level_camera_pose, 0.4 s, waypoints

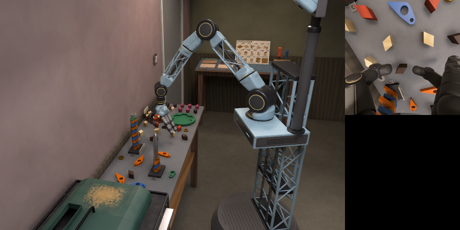R -113 928 1771, -8 100 4, 83 9 -55, 47, tips 0 -37 158, 30 117 164, 0 34 160, -30 124 157. Base. Camera 1017, -1 43 90, 100 2 0
R472732693492600504583509445047t500500500i500500500m500500500r500500500 B500500500

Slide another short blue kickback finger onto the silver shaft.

R471733719498597523578516440048i500507495
